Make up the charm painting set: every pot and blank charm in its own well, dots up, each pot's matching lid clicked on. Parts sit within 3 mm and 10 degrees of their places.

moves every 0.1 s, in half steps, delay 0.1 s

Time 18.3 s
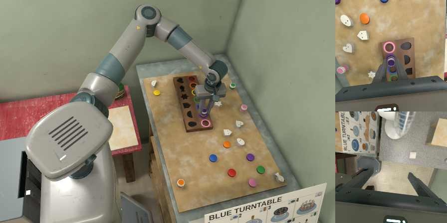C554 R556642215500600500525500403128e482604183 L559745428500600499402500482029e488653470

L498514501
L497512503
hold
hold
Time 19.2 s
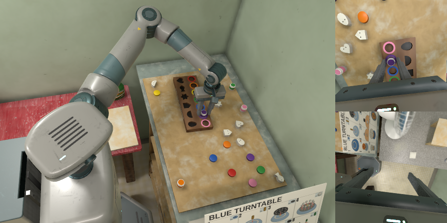C554 R556642215500600500525500403128e482604183 L558747428500600500402500482037e488654470

L502452506e496476495
L508446518
L526456550
L540476581501500502511
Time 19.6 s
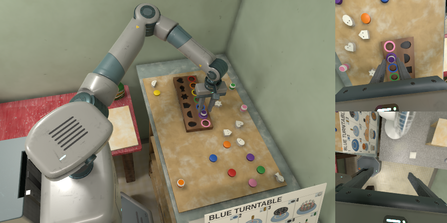C554 R555642214500600500525500403128e482604183 L560739431500600500402500482037e487651470

L559490617
L570498637
L575500646e534520488
L571500641e543522483
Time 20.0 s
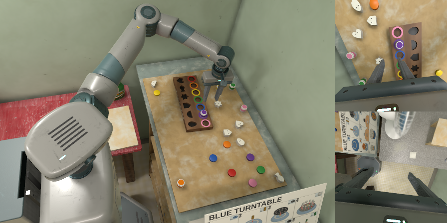C554 R556642215500600500525500403128e482604183 L570738448499600500402499482048e490654469

L562498627e546522480
L553498607e547520478
L540498581
L530498557
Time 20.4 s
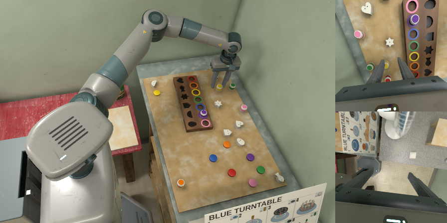C554 R556642215500600500525500403128e482604183 L580738469499600499402499482048e497657466

L516498535
L508500518
L503504508
L499508503
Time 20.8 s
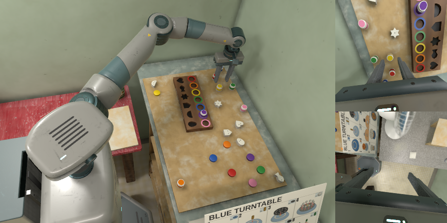C554 R556642215500600500525500403128e482604183 L583739475499600500402499482048e500658464

L498508501
hold
hold
hold
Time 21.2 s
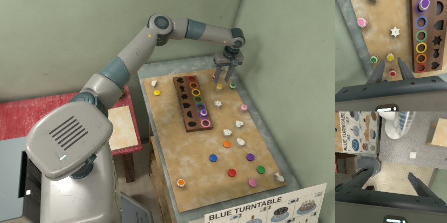C554 R556642215500600500525500403128e482604183 L583740475500600500402500482048e500659465

hold
L500510500
L504522499
L504540499
L503550497
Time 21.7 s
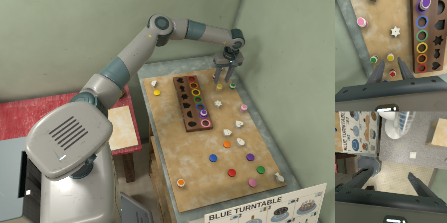C554 R555642215500600500525500403128e482604183 L584742475500600500402500482048e501661464

L499552498499500498500
L499548498
L497536499
L498524501
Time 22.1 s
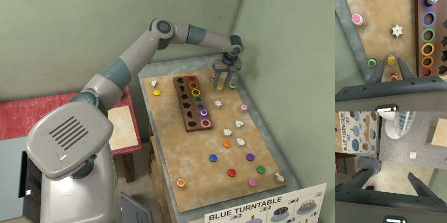C554 R556642215500600500525500403128e482604183 L584751475500600500402500482048e502665465

L498512501
L498504501500500500478
L497500499
hold
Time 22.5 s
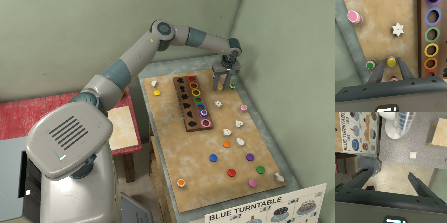C554 R556642215500600500525500403128e482604183 L584753475500600500402500482031e502666465

hold
hold
L498498501500500500496
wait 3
L490486497
L478468493
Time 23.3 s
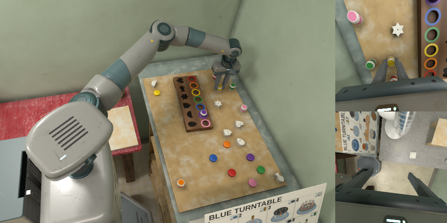C554 R556642215500600500525500403128e482604183 L584753475500600500402500482029e502666465

L450436483e449458524
L421414472e419442534
L394418462
L381440456
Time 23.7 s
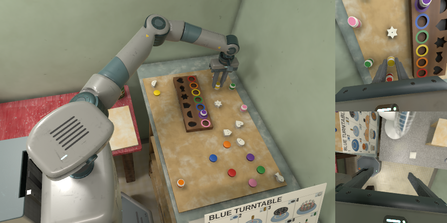C554 R556642215500600500525500403128e482604183 L576743472501600501402501482029e489658470

L385470459
L399488463
L423498471
L442500478e453520518
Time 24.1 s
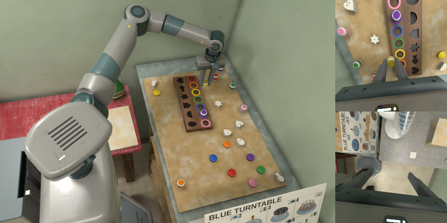C554 R555642215500600500525500403128e482604183 L558738466501600500402501482029e473657476

L464498487e472520512
L478500493
L490504497
L496508499
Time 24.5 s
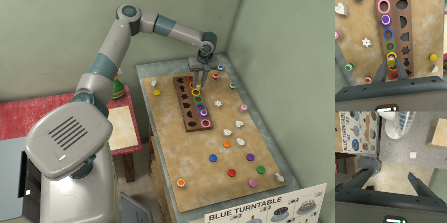C554 R555642215500600500525500403128e482604183 L552738464500600500402500482029e469659478

L497508499
hold
hold
hold
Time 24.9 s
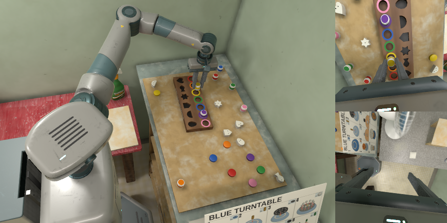C554 R556642215500600500525500403128e482604183 L552740464500600500402500482029e469660478

L497508499
L497520497
L497532497
L499536498
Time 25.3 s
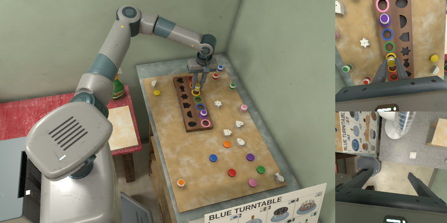C554 R556642215500600500525500403128e482604183 L552742463500600500402500482029e469661478

L499534498
L498528501
L498522501
L497516499
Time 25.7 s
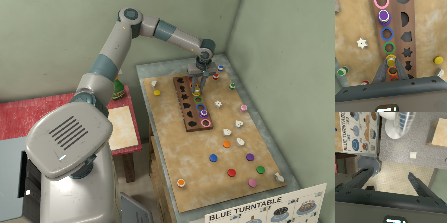C554 R556642215500600500525500403128e482604183 L552748463500600500402500482029e470663478

L497510499
hold
hold
hold
L497496499500500500510
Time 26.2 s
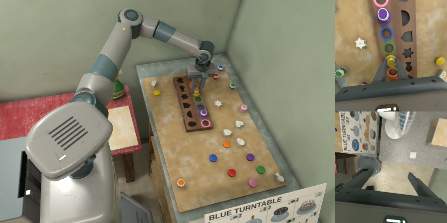C554 R556642215500600500525500403128e482604183 L552749463500600500402500482029e470664478

L497494499500500500508
L499482498
L500468500
L506450506
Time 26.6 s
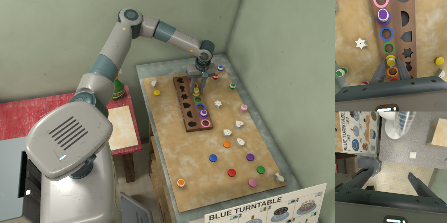C554 R556642215500600500525500403128e482604183 L552747463500600500402500482037e470663478

L515440518e508472493
L541452545
L567470574500500500511
L591490600
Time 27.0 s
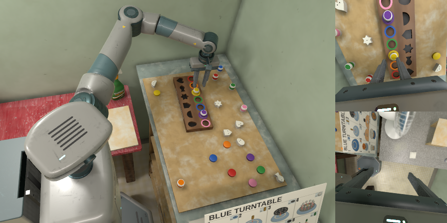C554 R555642215500600500525500403128e482604183 L558739469500600500402500482048e474660477

L601498611
L598500608
L587498595
L567500574
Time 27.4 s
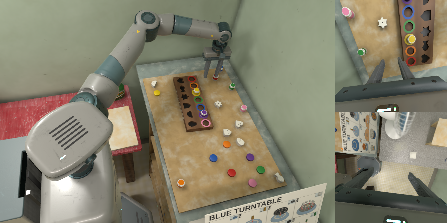C554 R556642215500600500525500403128e482604183 L576739489499600499402499482048e491662470

L548504553
L529518535
L515532518
L505534509
